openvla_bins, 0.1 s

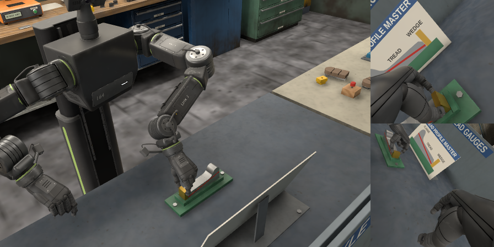R -311 223 851, 5 81 58, 94 16 -31, 27, tips 13 12 105, 12 67 106, 5 37 62, -8 34 55, -18 33 50. L -6 201 1013, 6 82 57, -64 -41 65, 18, tips 13 -18 104, 12 -59 106, 6 -37 56, -8 -35 50, -18 -34 45. Base. Camera 806, -5 -82 -57

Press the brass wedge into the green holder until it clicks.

128 128 128 128 128 128 87 128 128 128 128 128 128 128 128 128 128 128 128 128 128 128 128 125 127 128 128 128 62 128 129 128 128 127 128 128 128 128 128 128 128 128 128 128 128 128 128
